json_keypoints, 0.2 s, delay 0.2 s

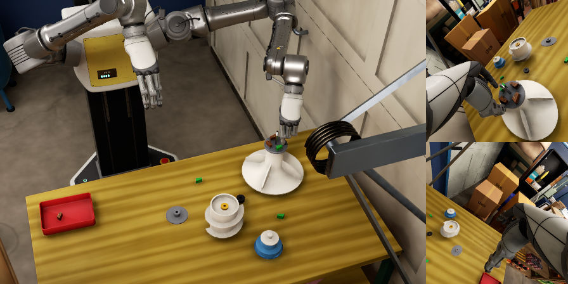R 614 12 528, 0 0 -100, 100 0 0, 104, tips 9 -10 133, 25 112 135, 7 113 135, -11 113 131. L 587 454 193, 0 -1 -100, -90 43 0, 29, tips 13 -19 134, 16 -82 135, 7 -47 80, -11 -44 71. Base. Camera 1824 -238 1544, -67 24 -70, 33 95 1
{"right": {"points": [614.4, 11.8, 647.6, 552.3, 11.6, 527.8, 676.0, 11.6, 527.5], "thumb": [8.8, -10.0, 133.1], "index": [24.9, 112.2, 134.9], "middle": [6.5, 112.7, 135.3], "ring": [-11.4, 113.1, 131.3]}, "left": {"points": [587.0, 455.4, 312.5, 564.4, 465.1, 192.5, 608.7, 443.8, 192.5], "thumb": [13.5, -19.5, 134.1], "index": [16.3, -82.1, 135.3], "middle": [7.0, -47.5, 79.7], "ring": [-10.7, -43.6, 71.2]}, "base": [0.0, 0.0, 0.000]}

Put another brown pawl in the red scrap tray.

{"right": {"points": [614.7, 12.0, 647.5, 552.6, 11.6, 527.6, 676.3, 11.7, 527.3]}, "left": {"points": [583.9, 457.5, 311.6, 559.8, 461.0, 191.6, 608.7, 453.6, 191.7], "thumb": [13.2, -19.6, 134.1], "index": [16.3, -82.2, 135.0], "middle": [7.0, -47.4, 79.2], "ring": [-10.8, -43.6, 71.3]}, "base": [0.1, 0.1, 0.000]}
